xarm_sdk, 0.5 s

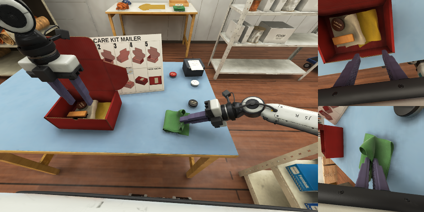R 443 -94 33, 12 81 -57, -8 -57 -82, 9. L 418 310 172, 0 0 -100, 0 -100 0, 58. Base. Head 3 50. Camera 146 4 491, 64 3 -77, 5 -100 0
right.set_servo_cartesian([442.8, -94.2, 32.5, -125.0, 0.0, -8.1])
right.set_gripper_position(57)
left.set_servo_cartesian([417.5, 309.8, 172.3, 179.9, 0.2, 0.1])
left.set_gripper_position(385)
base.move(0.0, 0.0, 0.0)
head.move(3.0, 50.5)

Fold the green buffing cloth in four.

right.set_servo_cartesian([443.3, -86.6, 42.4, -125.1, 0.0, -8.1])
right.set_gripper_position(223)
left.set_servo_cartesian([417.5, 309.7, 172.3, 179.9, 0.2, 0.1])
head.move(3.1, 50.5)
